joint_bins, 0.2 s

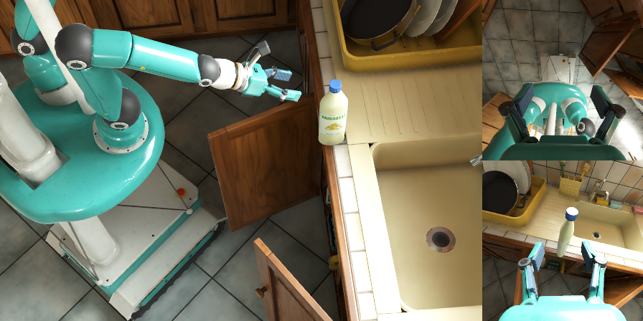R joints 46 -20 134 -9 -7 -19, 354 -536 1105, 68 -54 -50, -53 -83 16, 66. L joints -44 39 51 -15 104 43, 436 -54 1187, 0 0 -100, 0 -100 0, 96. Torso joints 520. Camera -349 -1141 2274, 34 40 -85, 67 -74 -9

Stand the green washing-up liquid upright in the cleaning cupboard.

141 137 139 99 82 162 175 128 128 128 128 128 128 255 128
